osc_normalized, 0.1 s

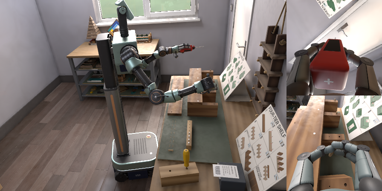R 596 -300 986, 31 76 -57, 95 -29 12, 0, tips 0 -8 130, 12 2 128, -12 7 131. L 590 269 1087, 100 -2 1, 2 65 -76, 35, tips 0 25 144, 12 -28 147, -12 -27 147. Base. Camera 116 -1648 1784, 1 86 -51, 99 -7 -10

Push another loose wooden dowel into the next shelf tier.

[0.102, 0.123, -0.011, 0.081, -0.096, 0.008, 1.00, 0.000, 0.000, 0.000, 0.000, 0.000, 0.000, 0.000, 0.000, 0.000, 0.000, 0.000, 0.000, 0.000, 0.000, 0.000, 0.68, 0.000, 0.000, 0.000, 0.000, 0.000, 0.000, 0.000, 0.000, 0.000, 0.000, 0.000, 0.000]
